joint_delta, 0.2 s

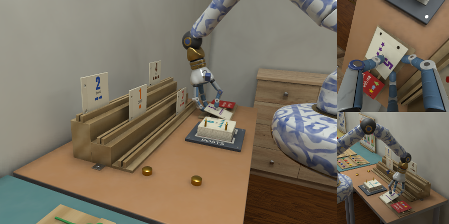R joints 27 47 7 92 -14 60 -12, 449 -186 41, -34 0 -94, 94 1 -34, 43, tips 0 -30 147, 26 15 146, -26 15 146. Torso joints 498. Base. Camera 277 701 301, 34 -89 -31, -93 -37 5

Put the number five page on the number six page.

R506478503525503466499508t500495500i505503500m495503500 B500500500
